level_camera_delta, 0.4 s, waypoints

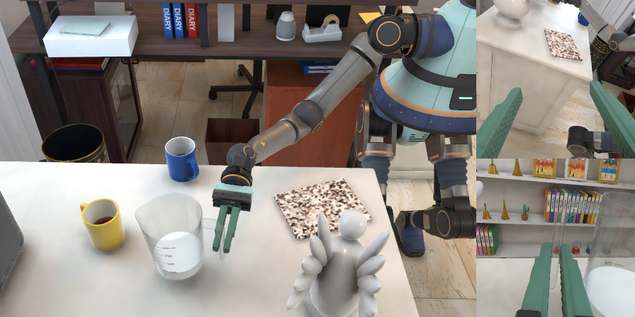R -30 692 523, -17 13 -98, -98 0 18, 9. L 692 597 664, -91 41 6, -13 -43 90, 80. Camera 813, 0 66 75, 100 0 0

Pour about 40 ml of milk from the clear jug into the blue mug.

R503470532497505494491 L500500500
